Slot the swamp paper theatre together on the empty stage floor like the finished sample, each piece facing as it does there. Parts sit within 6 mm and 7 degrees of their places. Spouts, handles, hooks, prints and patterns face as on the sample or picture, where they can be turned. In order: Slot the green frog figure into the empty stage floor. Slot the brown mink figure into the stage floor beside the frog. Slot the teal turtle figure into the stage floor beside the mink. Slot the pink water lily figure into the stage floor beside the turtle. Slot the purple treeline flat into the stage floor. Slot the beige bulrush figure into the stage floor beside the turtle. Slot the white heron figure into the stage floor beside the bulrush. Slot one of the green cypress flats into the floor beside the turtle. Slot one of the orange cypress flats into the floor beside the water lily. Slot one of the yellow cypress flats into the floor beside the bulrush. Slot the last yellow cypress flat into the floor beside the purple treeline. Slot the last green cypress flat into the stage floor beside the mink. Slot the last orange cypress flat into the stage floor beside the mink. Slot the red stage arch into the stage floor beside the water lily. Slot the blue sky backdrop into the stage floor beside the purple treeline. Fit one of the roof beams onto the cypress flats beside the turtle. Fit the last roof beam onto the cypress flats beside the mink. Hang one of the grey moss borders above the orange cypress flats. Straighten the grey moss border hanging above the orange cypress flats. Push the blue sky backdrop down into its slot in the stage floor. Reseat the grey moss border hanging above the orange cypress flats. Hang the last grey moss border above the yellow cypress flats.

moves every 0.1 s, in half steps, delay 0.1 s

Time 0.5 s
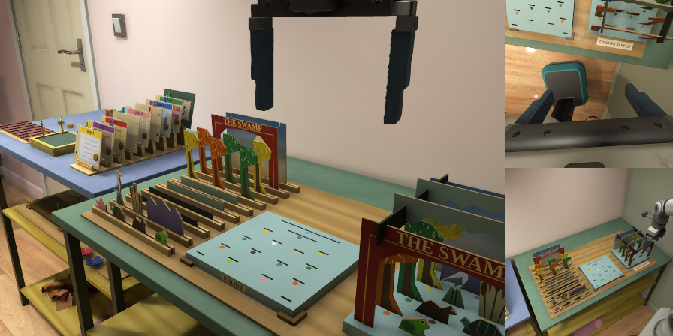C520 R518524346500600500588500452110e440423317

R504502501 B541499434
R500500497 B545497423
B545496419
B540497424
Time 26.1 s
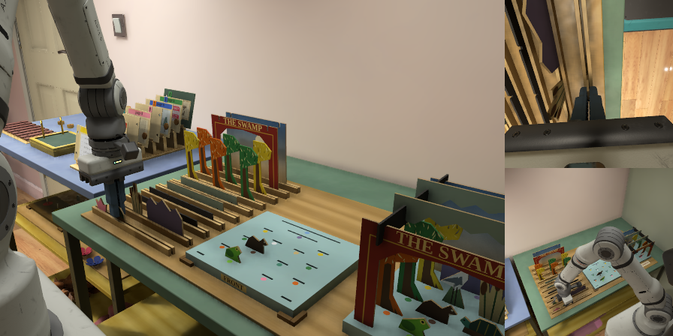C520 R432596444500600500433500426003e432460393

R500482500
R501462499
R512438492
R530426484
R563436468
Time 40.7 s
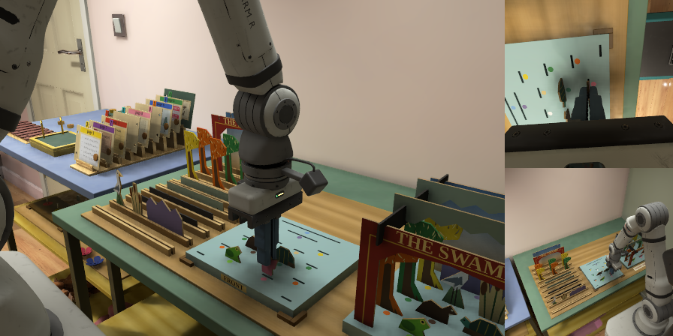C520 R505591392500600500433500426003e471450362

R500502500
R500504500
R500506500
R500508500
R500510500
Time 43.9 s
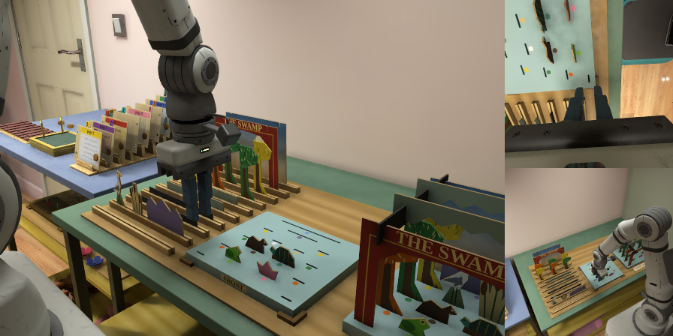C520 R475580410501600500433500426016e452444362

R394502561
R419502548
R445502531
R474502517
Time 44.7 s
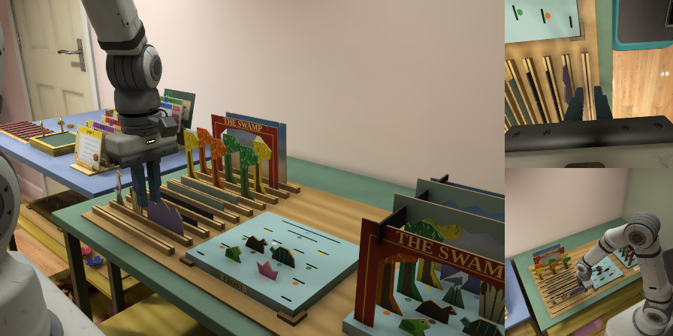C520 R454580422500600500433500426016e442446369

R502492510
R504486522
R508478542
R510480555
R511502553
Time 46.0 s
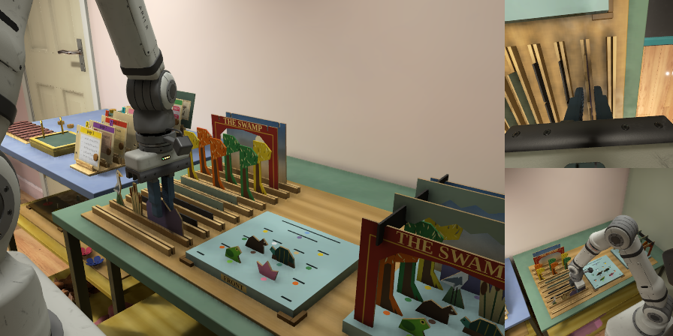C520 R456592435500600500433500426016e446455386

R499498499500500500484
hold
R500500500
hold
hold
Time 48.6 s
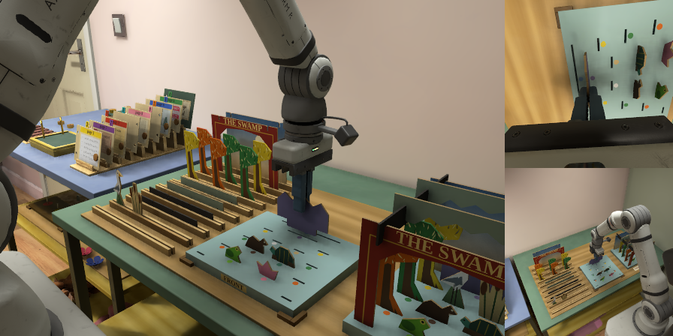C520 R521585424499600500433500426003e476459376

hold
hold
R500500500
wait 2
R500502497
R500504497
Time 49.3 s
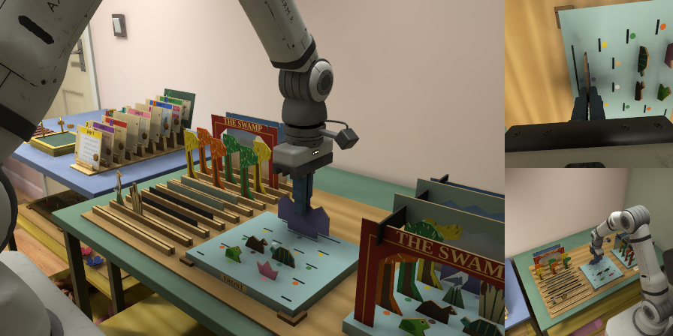C520 R521586424500600500433500426003e477460377

R500508497
R501508499
R501510499
R500510500
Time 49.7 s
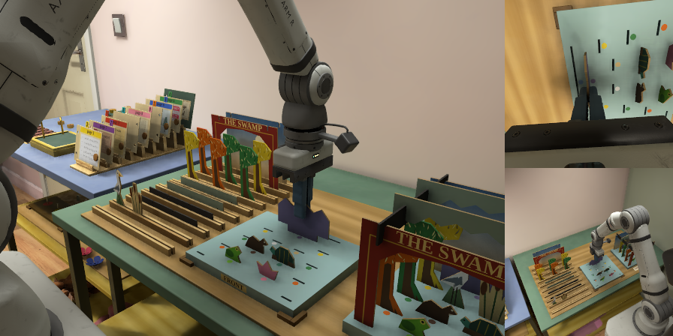C520 R521588424500600500433500426003e478461377

R499512499
R500516500
R500512500
R500508500
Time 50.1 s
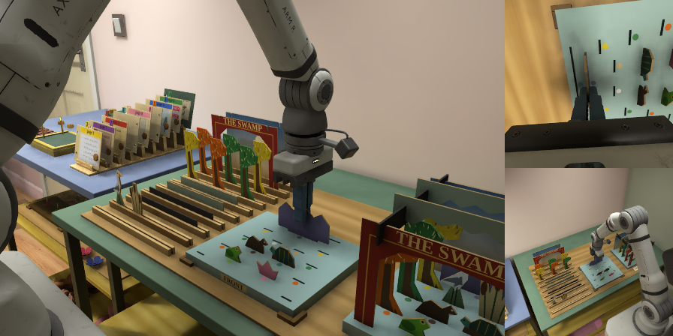C520 R521590424500600500433500426003e478462378

R500506500
hold
hold
R499502499499500499514
hold
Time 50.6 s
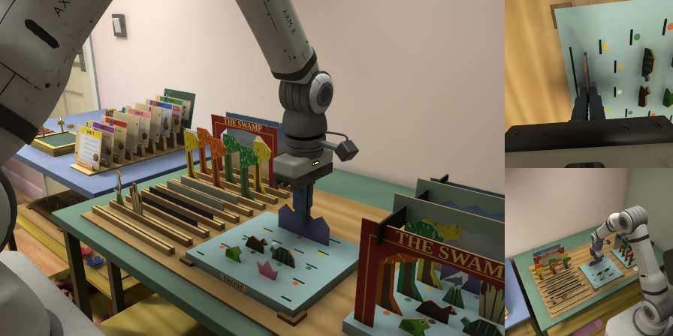C520 R521591424500600500433500426003e479462378

hold
hold
R500500500
hold
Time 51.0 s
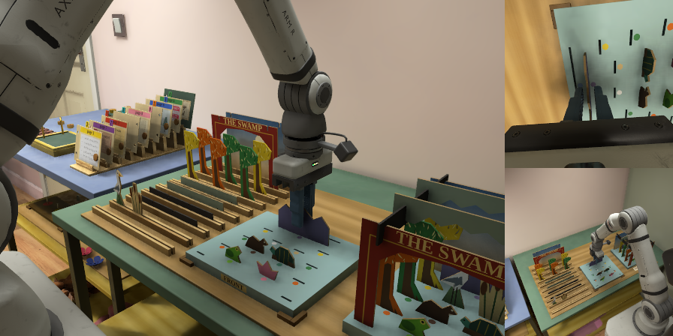C520 R521591424500600500433500426017e479462379

hold
hold
R500482500
R500458500
R494426500
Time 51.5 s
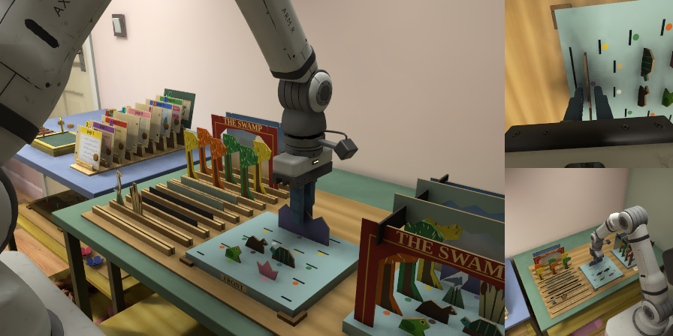C520 R521589424500600500433500426017e479462378

R483410501
R454420507
R421448513
R388482517
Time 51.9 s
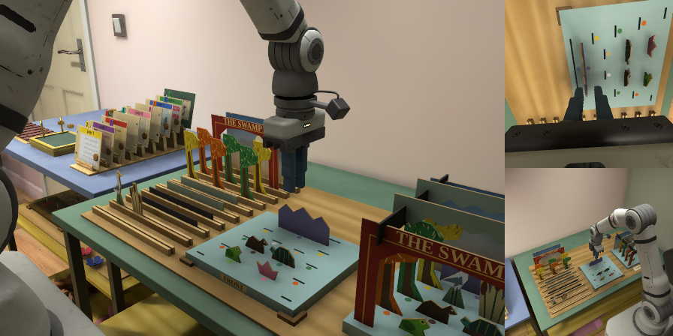C520 R515574425500600500433500426017e471454372

R369502520
R358510520
R357512522500500503500
R357512522
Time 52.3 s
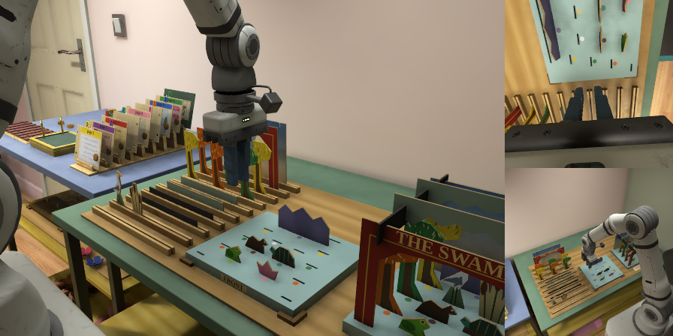C520 R489573429501600500433500426017e458449371

R357512522
R357512522
R357512522
R365512521
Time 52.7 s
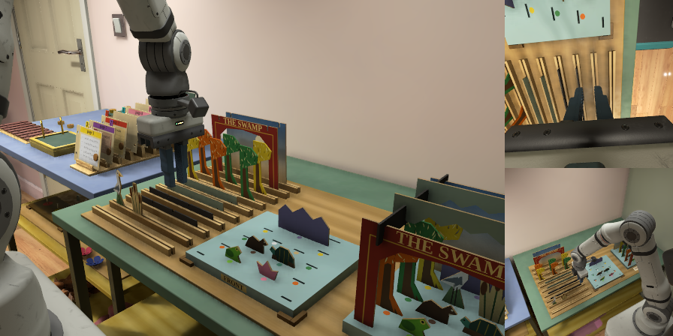C520 R461576433500600499433500426017e446448373

R375510519
R404508514
R437506510
R471504506
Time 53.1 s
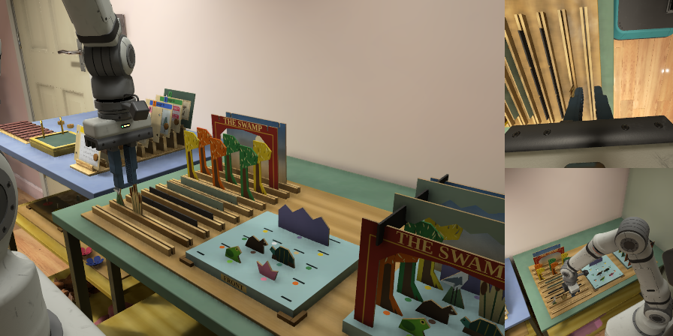C520 R438578437501600500433500426017e436448376

R489500503
hold
hold
hold
R503492511
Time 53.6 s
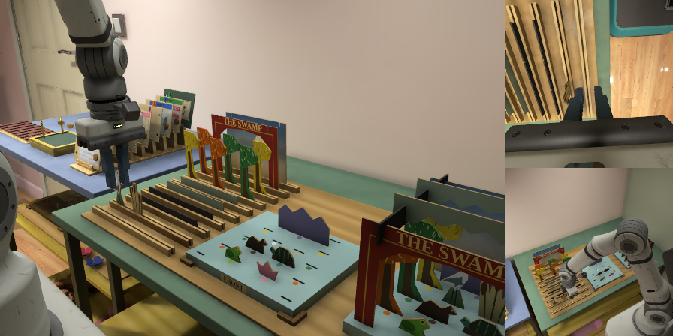C520 R436578437500600500433500426017e434449376

R507484525
R512478546
R514480556
R514504553
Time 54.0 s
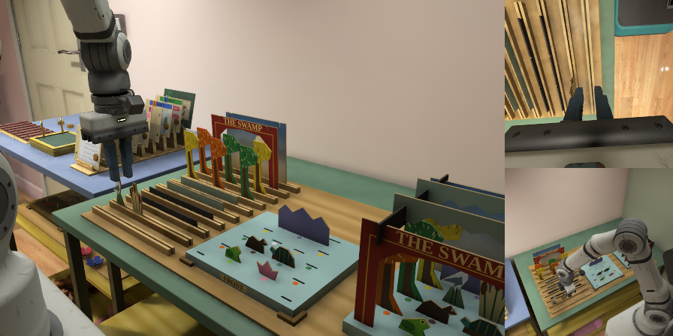C520 R437575442500600500433500426017e435449378

R509534538
R505562521
R500572508
R500564500
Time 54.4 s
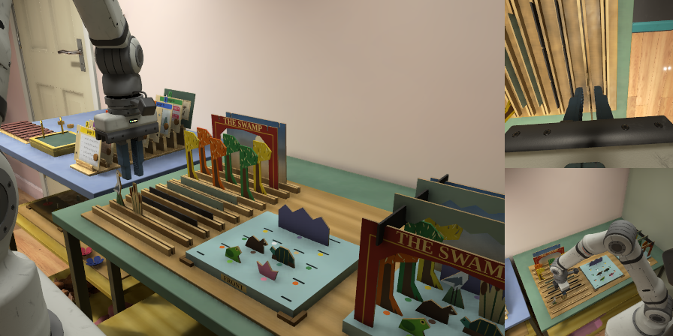C520 R439580450500600499433499426017e436454386

R500546500
R500524500
hold
hold
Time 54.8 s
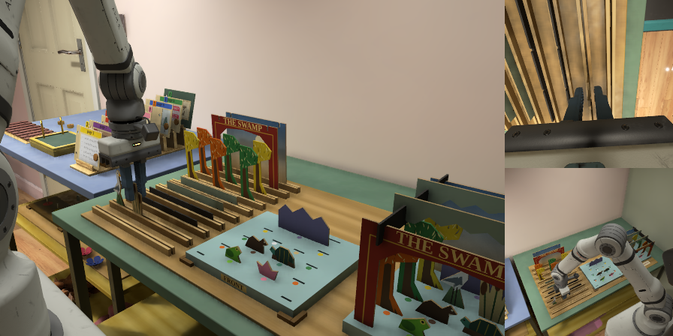C520 R440590450500600500433500426017e437459392

R500498500500500500484
hold
hold
hold
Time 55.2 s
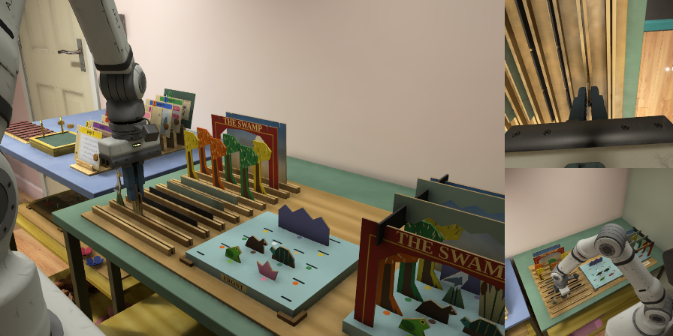C520 R439590451500600500433500426003e437459392

hold
hold
R499484499
R501466499
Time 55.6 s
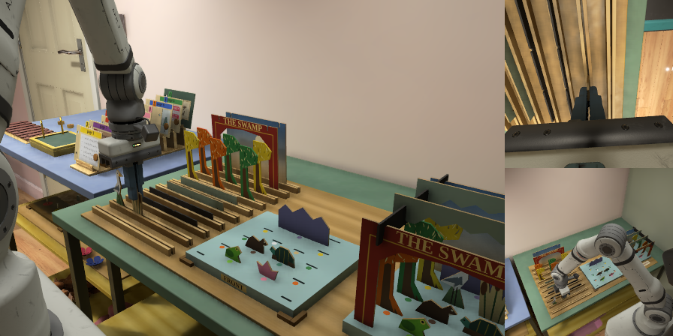C520 R439590450500600500433500426003e437459392

R511444494
R526436486
R554450473
R581474460
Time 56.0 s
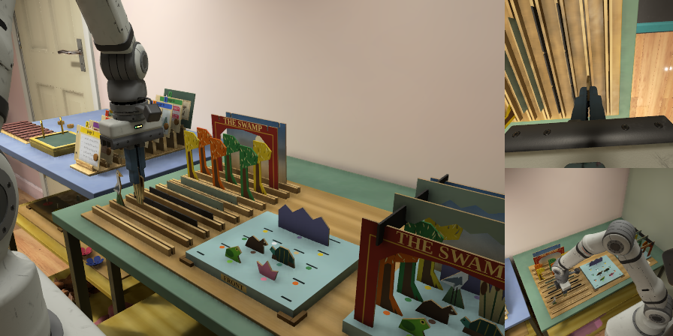C520 R443580449500600500433500426003e437454386

R605496449
R616504443
R620506441
R620506441
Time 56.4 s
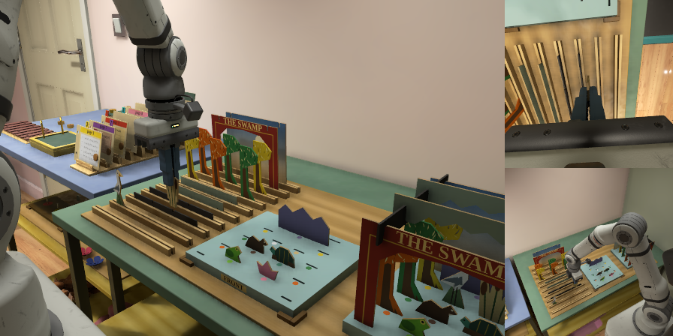C520 R463578438499600500433499426003e446451379

R620508441
R621508440
R621506440
R620506441
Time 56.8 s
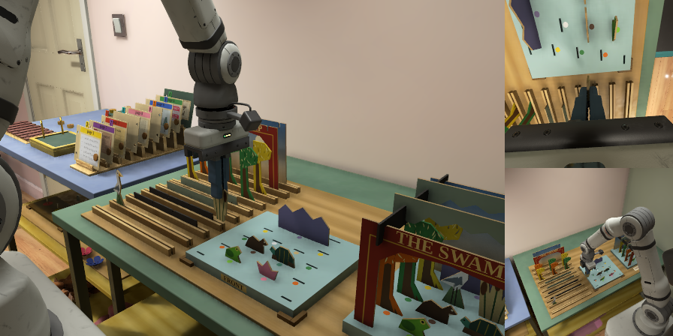C520 R487580426499600500433499426003e457450374

R619506443
R616508446
R599508452
R577508462
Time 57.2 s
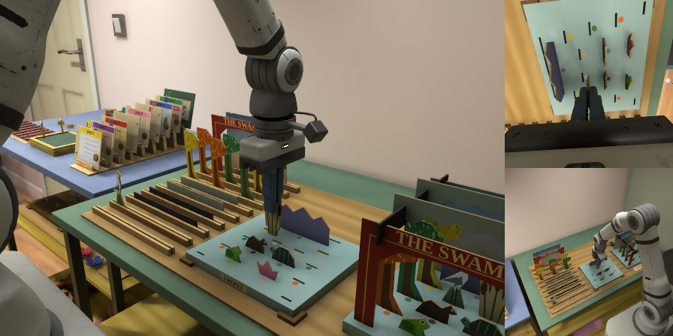C520 R507581416499600500433499426003e468452369

R544512478
R521516492
R506516500
hold
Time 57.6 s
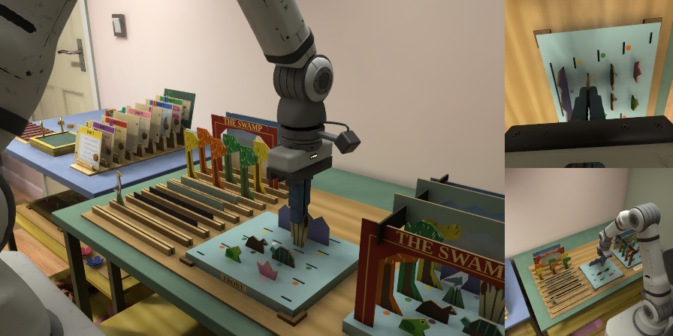C520 R518584411499600500433499426003e474454368

R501504499
hold
hold
hold
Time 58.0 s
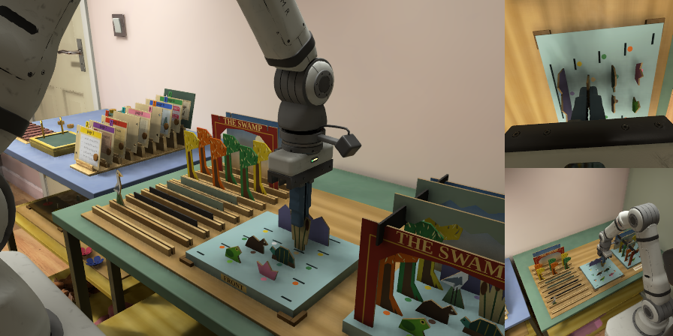C520 R519585410499600500433499426003e475455369

hold
R500502500
R500504500
R500506500
R500508500
R500510500
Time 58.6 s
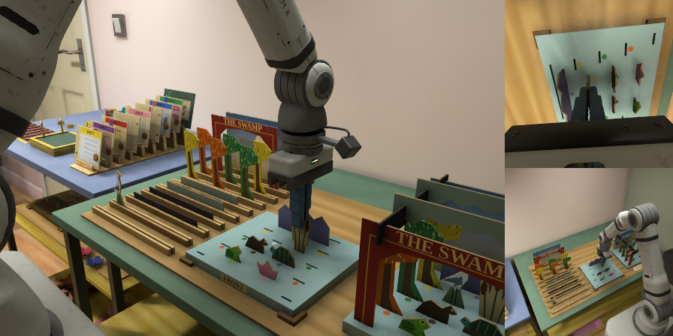C520 R519585410499600500433499426003e475455369

R500510500
R500510500
R500510500
R500510500
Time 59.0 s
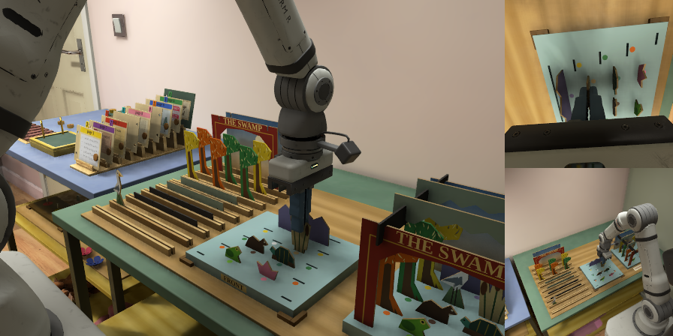C520 R519588411499600500433499426003e476456370

R500510500
R500508500
hold
hold
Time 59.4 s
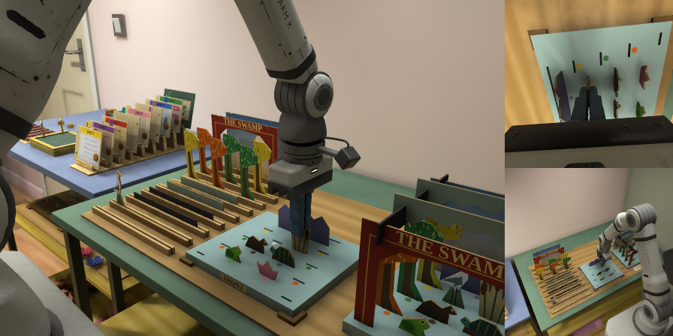C520 R519589411499600500433499426003e477457371

R499502499500500500513
hold
hold
hold
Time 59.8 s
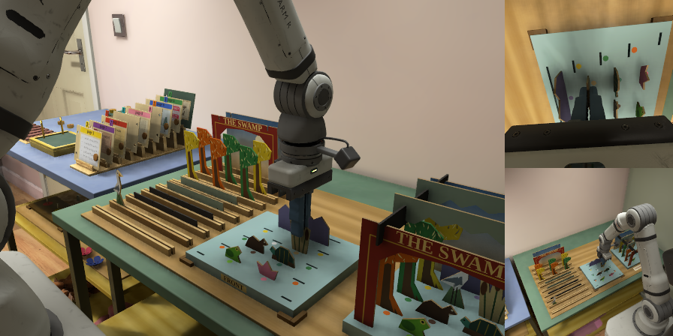C520 R519589410500600500433500426003e477457371

hold
hold
hold
hold
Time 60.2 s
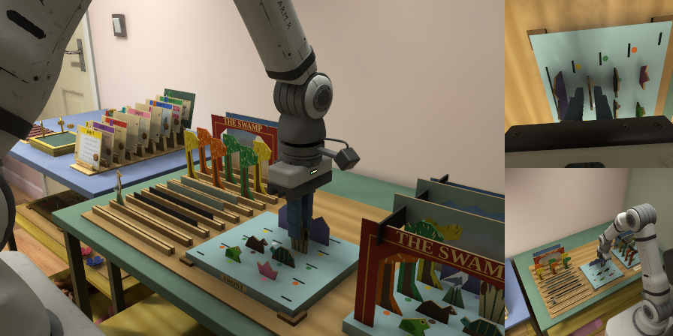C520 R518590410499600500433500426016e477457371

hold
R500480500
R499458501
R495424503
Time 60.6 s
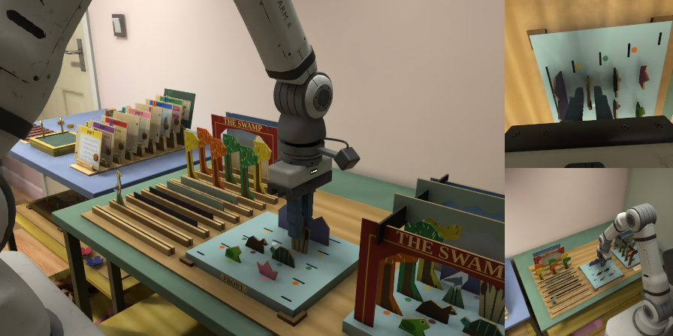C520 R518589410499600500433499426016e477457371

R485406505
R458416516
R426444528
R395478542
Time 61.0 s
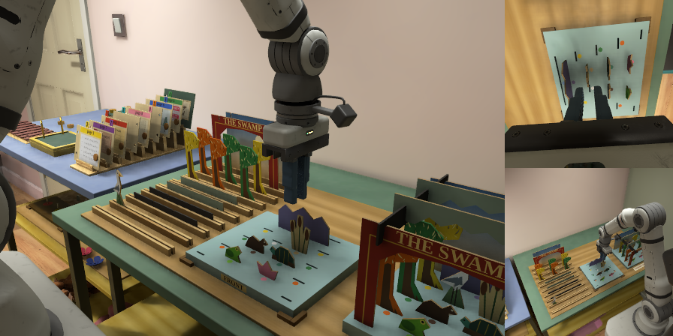C520 R515572412500600500433500426016e468449364

R375496549
R364506550
R363508551
R363510554
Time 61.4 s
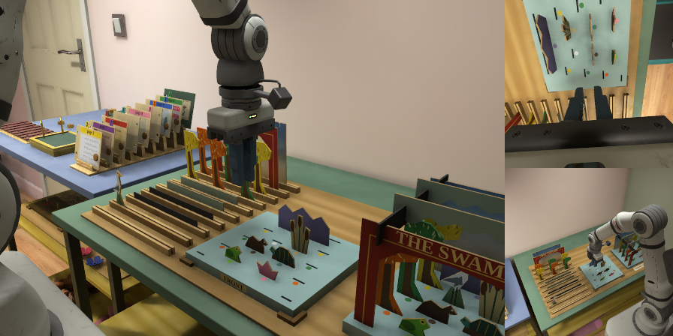C520 R495570420500600499433500426016e456446365

R363510554
R363510554
R363508554
R361508556
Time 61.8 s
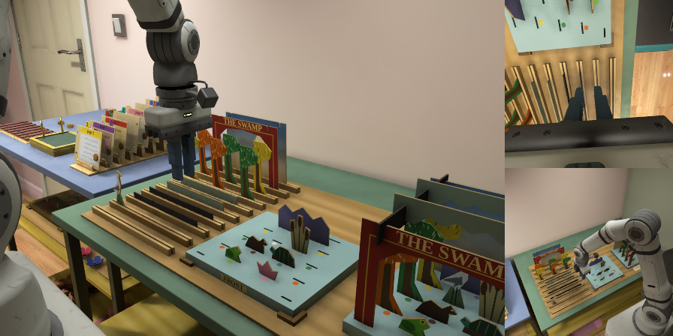C520 R465572432500600499433500426016e446446370

R363508554
R368510551
R381508546
R408506536
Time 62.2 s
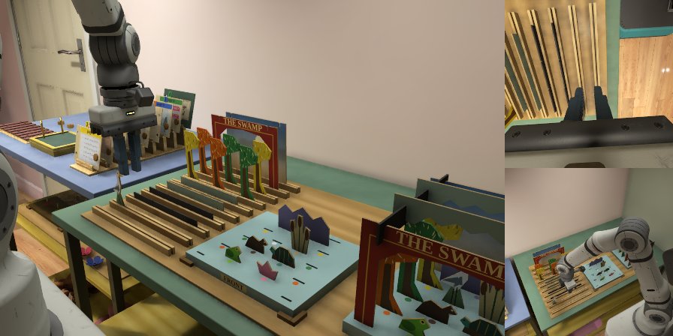C520 R438573443501600499433500426016e435449377

R439504526
R470502513
hold
hold
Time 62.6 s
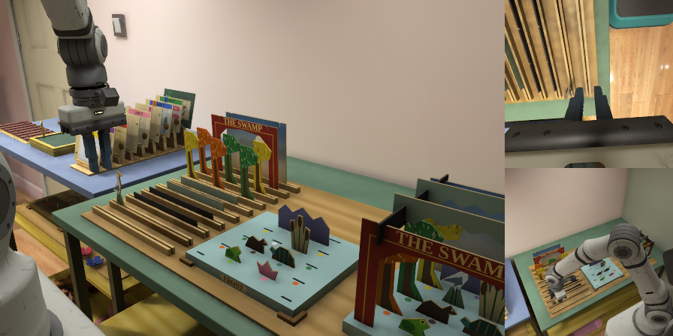C520 R424574448501600500433500426016e429451381

hold
hold
R505494512
R509486526
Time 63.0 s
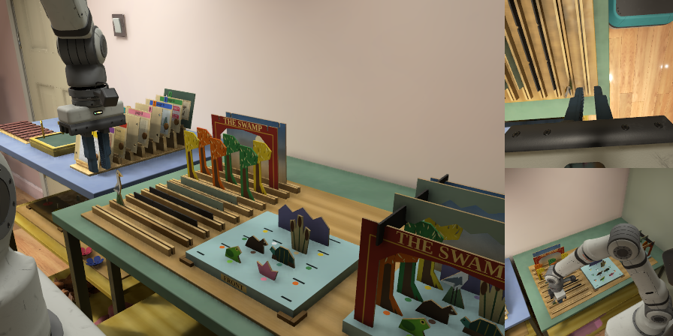C520 R424574448500600500433500426016e429451381

R515482546
R517490556
R515518549
R510550533
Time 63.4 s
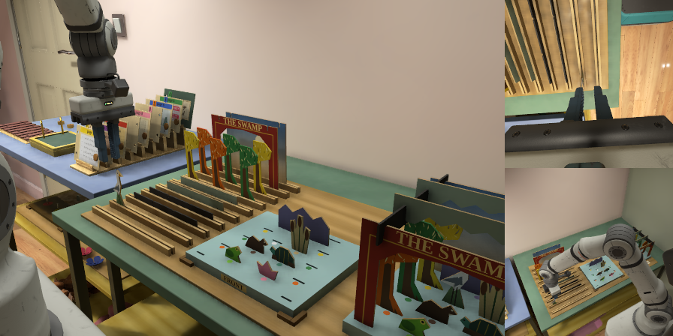C520 R427572458500600500433500426016e430453385

R504572517
R502578507
R500566500
R500548500
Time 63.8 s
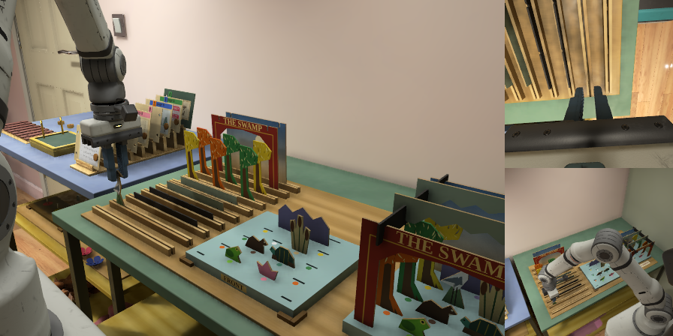C520 R428586461500600499433499426016e431460394

R500524500
hold
hold
R499498499500500500484
hold
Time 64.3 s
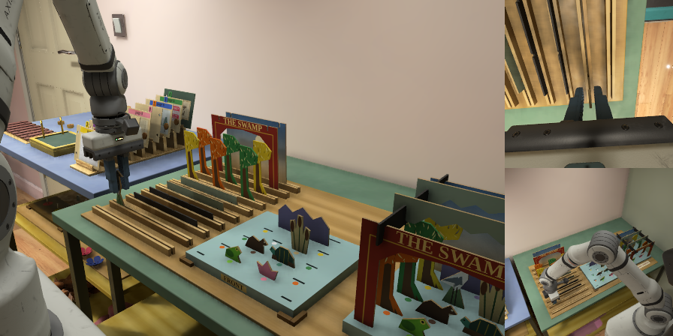C520 R428590461500600500433500426016e431463397

hold
hold
hold
hold
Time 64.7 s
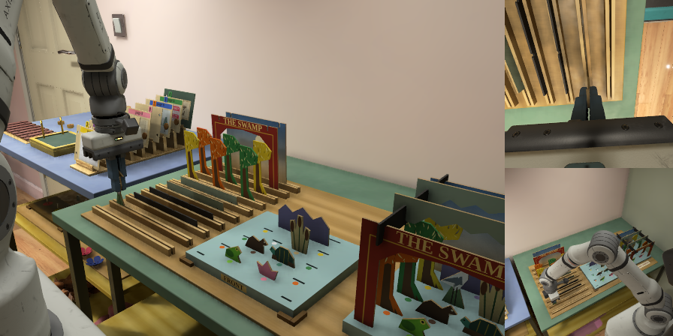C520 R428590461500600500433500426003e431463397

hold
hold
hold
R500484500
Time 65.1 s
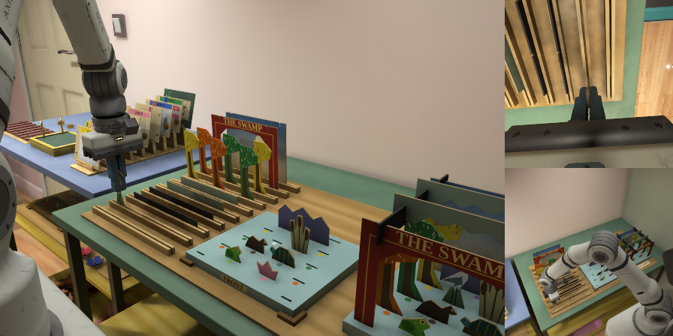C520 R428590461500600500433500426003e430463397

R503464500
R514444494
R530438484
R559456470
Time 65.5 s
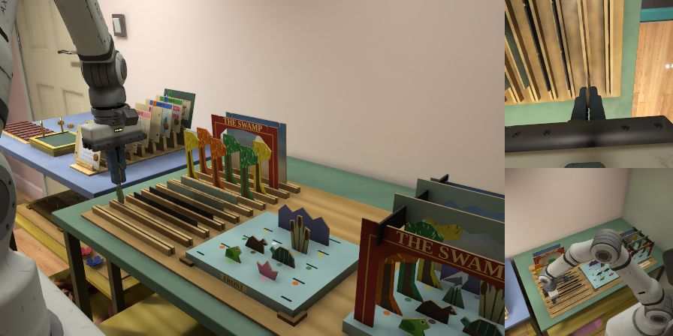C520 R429584460500600500433500426003e431460394

R588478456
R609498445
R619502440
R621506437
